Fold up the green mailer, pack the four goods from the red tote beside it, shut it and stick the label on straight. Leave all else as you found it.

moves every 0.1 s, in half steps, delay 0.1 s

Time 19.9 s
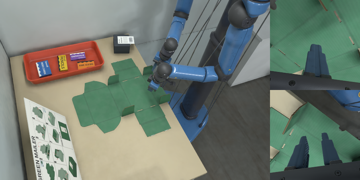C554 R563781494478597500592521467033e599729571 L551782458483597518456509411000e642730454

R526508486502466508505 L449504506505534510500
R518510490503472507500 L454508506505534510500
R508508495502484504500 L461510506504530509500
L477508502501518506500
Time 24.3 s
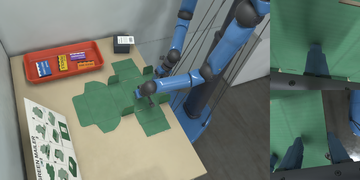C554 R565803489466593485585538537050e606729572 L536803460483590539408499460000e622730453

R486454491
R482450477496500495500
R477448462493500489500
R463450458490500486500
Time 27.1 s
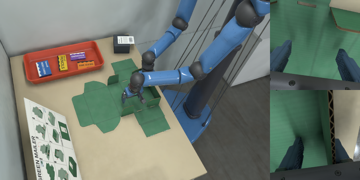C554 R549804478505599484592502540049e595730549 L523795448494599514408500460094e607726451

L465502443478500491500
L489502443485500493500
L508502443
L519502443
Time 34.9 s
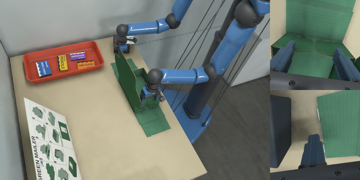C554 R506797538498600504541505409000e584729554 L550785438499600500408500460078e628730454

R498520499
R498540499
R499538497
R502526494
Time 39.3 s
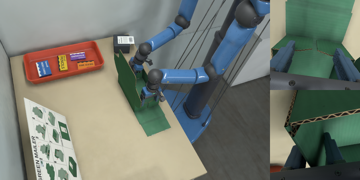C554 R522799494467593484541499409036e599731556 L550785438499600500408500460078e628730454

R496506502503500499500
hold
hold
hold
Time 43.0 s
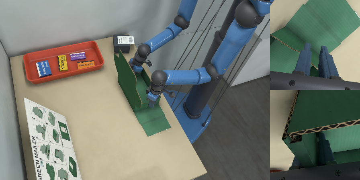C554 R521802494469594485541500409018e598731555 L554780430500600498452498412015e630731454

L511502476500466500500
L511502471498464499495
L513504468497464501500
L514504464497466501500
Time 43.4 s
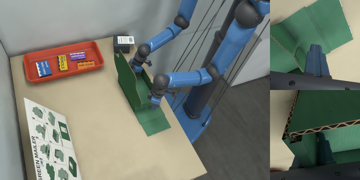C554 R521802494469594485541500409018e598731555 L557780424501600497477497403000e630731453

L519504455498466499500
L521504447500464500500
L523506446499464502500
L523506446497464501500
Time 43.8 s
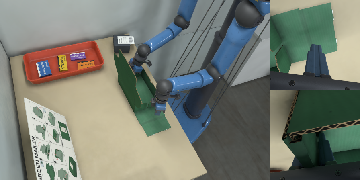C554 R521802494469594485541500409018e598731555 L561780415501600496504496400000e630731453

L524506447498466499500
L523508448498466499500
L520526453498468499500
L517546461498474499500
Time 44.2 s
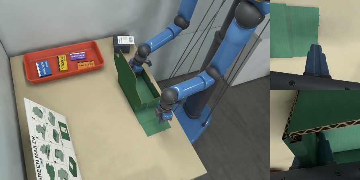C554 R521802494469594485541500409018e598731555 L567782402502600496533495406000e629730451

L509566478
L500574493
L498550499
hold
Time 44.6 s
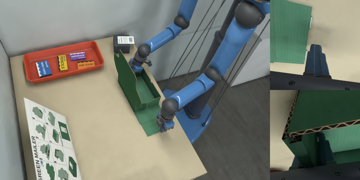C554 R521802494469594485541500409018e598731555 L569795397503600496541495409000e628730450

hold
hold
L497502501500498500500
hold
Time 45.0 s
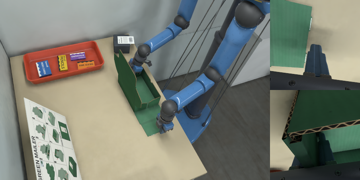C554 R521802494469594485541500409018e598731555 L569797398503600495541495409000e629730450

L498512499
L500530500
L501540503
L498534503
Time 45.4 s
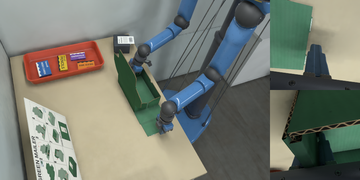C554 R521802494469594485541500409018e598731555 L569800398503600495542495409000e628730450

L496520507
L494508510
L494500510
L496496507
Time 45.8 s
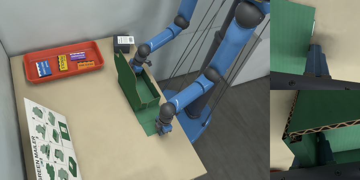C554 R521802494469594485541500409018e598731555 L568805399503600495542495409000e628730450

L496486502
L496476502
L496466507
L494460510
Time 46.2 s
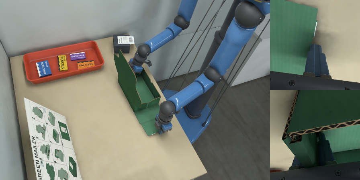C554 R521802494469594485541500409018e598731555 L568802400503600495542494409000e629730450

L490460515
L488460523
L486462529
L484466533502500501500
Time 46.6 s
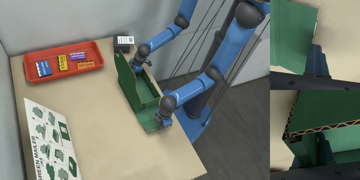C554 R521802494469594485541500409018e598731555 L567793402503600495542494409000e630731452

L481474538503500502500
L479482541510500504500
L477496544511500505500
L475512551
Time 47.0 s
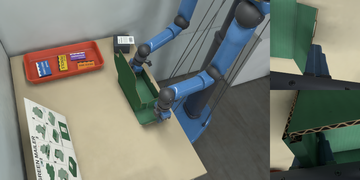C554 R521802494469594485541500409018e598731555 L563786409501600497542497409000e630731452

L477502544502500501517
L484468530
L485448528503500502539
L481452538508500503500
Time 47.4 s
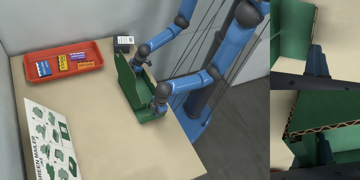C554 R521802494469594486541500409018e598731555 L559784418500600499542499409000e631731453

L473468549513500506540
L469484556516500508540
L467502560521500508539
L466516561522500509500
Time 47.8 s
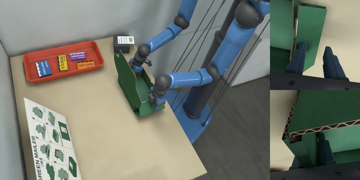C554 R521802494469594486541500409018e598731555 L555776428497600507542508410043e630731453

L469526556521500511500
L473536549518500509500
L482542536507500507500
L488542519491500506500
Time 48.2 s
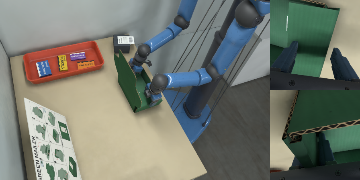C554 R521802494469594486541500409018e598731555 L549781441490597522541525412068e630731453

L492540505480500506496
L494538494472498506500
L496534488469496509486
L498532485466496512500
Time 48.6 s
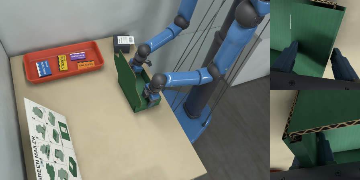C554 R521802494469594486541500409018e598731555 L547790443485598510541516410068e634731455

L500534481469496516468
L503542473473498521500
L501532479483500520500
L501516491493500512500
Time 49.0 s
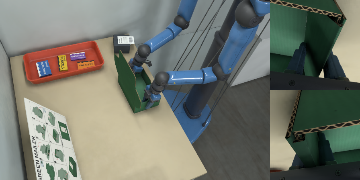C554 R521802494469594486541500409018e598731555 L547797439472595488542501409036e641730456

hold
hold
R501468498499500502512 L500506496499500497493
R502422494 L499506494499500497487
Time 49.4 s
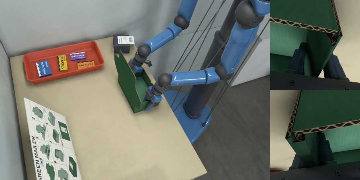C554 R521802494469594486541500409018e598731555 L547798439467593485542501409037e644730456

R497392493 L500506496
R498394499 L503508495
R500432500499500502500
L508508491495500497490
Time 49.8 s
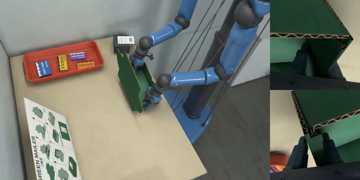C554 R522783493468594486541501409032e599731556 L546799439466593487541503409028e644730456

R497486505496500500497 L509514489492500495490
L504514479491498492490
L487504473493500496491
R499502497 L473500457497504498500
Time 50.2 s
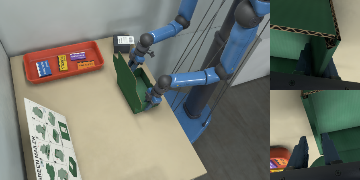C554 R522779494467593486541501409030e600731556 L546800437467593487541502409019e643730456

L459500438498508499500
L448498425498510499500
L447498419498510499500
L448500417500508500500
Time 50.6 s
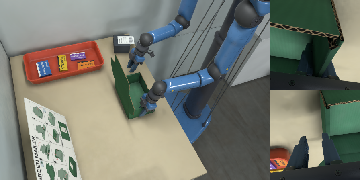C554 R522780493467593485541500409030e600731556 L538800425467594487536500407014e633731455

L447498419499508502495
L447498419497510501500
L445498418499510502500
L446498416500510500500
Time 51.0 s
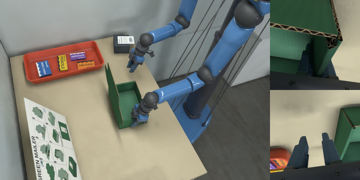C554 R522780493467593485541500409030e600731556 L526800407466594490529500404013e616728446

L446498416500510500500
L460506437
L482518472499502502500
L499530497
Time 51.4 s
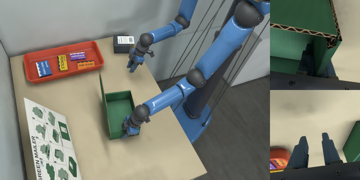C554 R522780493467593485541500409030e600731556 L514800390465593492523500403013e600721434

L505546503
L507552504501500498500
hold
L507548504502502497510
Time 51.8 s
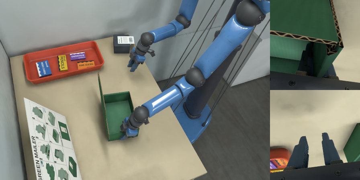C554 R523779494467593485541500409030e600730556 L513801389464593491523499403014e597719432

hold
L507544504501500498520
hold
L503538507
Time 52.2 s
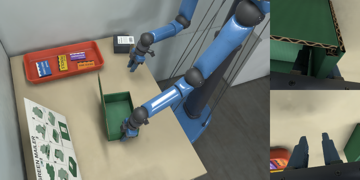C554 R522780494467593485541500409030e600731556 L514802389466594491523499403032e597719432

hold
L504538500493498503500
L509540489479494499500
L510538488478492498500
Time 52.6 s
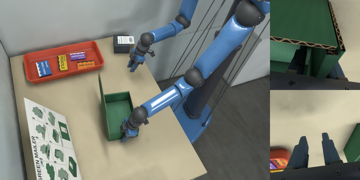C554 R522779494467593485541500409030e600731556 L514802389467594489523497403034e596719432

L508538495489494502503
hold
hold
hold
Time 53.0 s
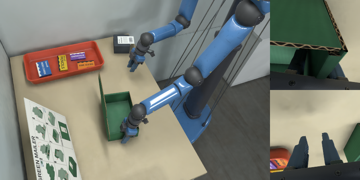C554 R522779494467593485541500409030e600731556 L514802387470593481526488404034e597720434

hold
hold
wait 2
R494504491
R492504490
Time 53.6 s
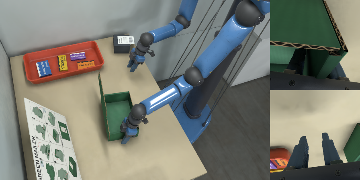C554 R522779494467593485541500409030e600731556 L514802387470593480526488404037e597720434

hold
hold
hold
R493488522497514501509 L497508508507502507500
R490476550494528501518 L490476512518506509500
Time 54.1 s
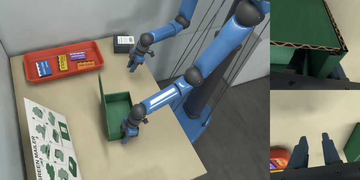C554 R522780493467593485541500409030e599731556 L514802387470593480526488404037e597720434

R490470560493534503500 L486438510515506510500
R495466563493534503525 L493410507507504507503
R499466568493534503500 L502400508
R498468567493534503509 L508402505501502503511
